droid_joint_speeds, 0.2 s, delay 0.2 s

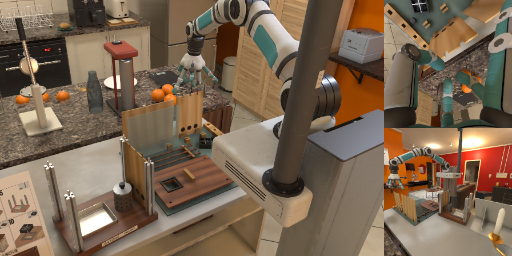R joints 9 60 60 1 54 -10, 771 -110 274, 9 0 -100, 100 0 9, 28, tips 0 -22 132, 106 -34 136, 13 18 133, -13 18 133, -113 -37 129. Torso joints 985. Base. Camera -428 679 935, 70 -47 -53, -53 -84 5

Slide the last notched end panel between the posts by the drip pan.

[-0.02, 0.24, -0.06, -0.05, -0.19, 0.00, 0.82, 0.000, 0.000, 0.000, 0.000, 0.000, 0.000, 0.000, 0.000, 0.000, 0.000, 0.000, 0.000, 0.000, 0.000, 0.000, 0.001, 0.000, 0.000, 0.00]
